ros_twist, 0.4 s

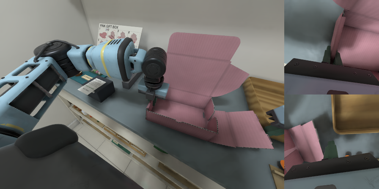R 544 -272 49, 14 10 -99, 9 -99 -8, 0. L 502 134 40, 13 2 -99, 9 -100 -1, 9. Base. Head 27 43. Camera 215 38 372, 65 34 -68, 46 -89 0

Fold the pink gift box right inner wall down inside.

right_twist: {linear: {x: -0.003, y: 0.012, z: -0.001}, angular: {x: 0.00, y: 0.00, z: 0.00}}
right_gripper: {position: 0.000}
left_twist: {linear: {x: 0.000, y: 0.000, z: 0.000}, angular: {x: 0.00, y: 0.00, z: 0.00}}
left_gripper: {position: 0.004}
cmd_vel: {linear: {x: 0.000, y: 0.000}, angular: {z: 0.000}}
head: {pan: 0.00, tilt: 0.00}
